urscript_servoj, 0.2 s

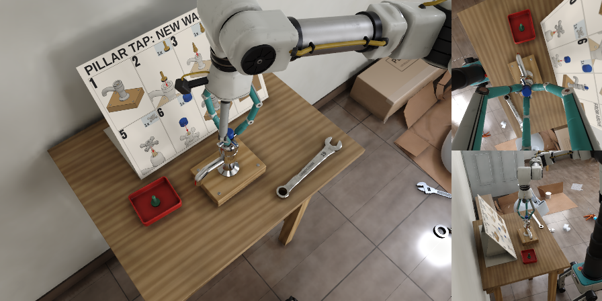R joints 69 34 -72 114 76 -102 122, 523 -85 1016, 0 0 -100, 68 -73 0, 24, tips 0 -19 199, 15 9 199, -16 9 199. Torso joints 468. Base. Camera 177 175 1633, 43 -31 -85, -59 -81 0
servoj([1.1980, 0.6004, -1.2577, 1.9866, 1.3204, -1.7788, 2.1337])
rq_move(220)
set_thumb([0.000, -0.019, 0.199])
set_index([0.015, 0.009, 0.199])
set_middle([-0.016, 0.009, 0.199])
set_torso([0.468])
set_base([0.000, 0.000, 0.0000])

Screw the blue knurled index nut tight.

servoj([1.2316, 0.6092, -1.2978, 1.9876, 1.3406, -1.7498, 1.4997])
rq_move(217)
set_thumb([0.000, -0.020, 0.199])
set_index([0.016, 0.010, 0.199])
set_middle([-0.017, 0.009, 0.199])
set_base([0.000, 0.000, 0.0001])
